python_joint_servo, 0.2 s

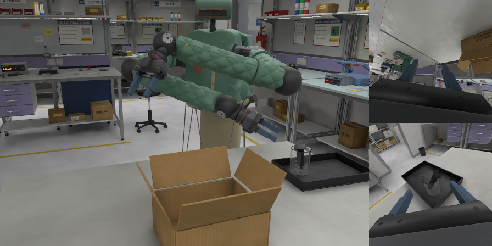R joints 89 -3 -102 80 -52 17 -42, 699 496 1005, -7 90 -42, 100 8 1, 95. L joints 85 32 -69 91 54 -77 46, 988 96 1177, 67 -12 -73, 18 98 0, 60. Torso joints 672. Camera 1867 680 1379, -87 -41 -28, -43 90 0
right.servo_j([1.555, -0.056, -1.780, 1.398, -0.905, 0.291, -0.729])
right.gripper.move(0.095)
left.servo_j([1.476, 0.557, -1.210, 1.587, 0.944, -1.349, 0.799])
left.gripper.move(0.060)
torso.move(0.672)

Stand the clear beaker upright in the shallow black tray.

finish()
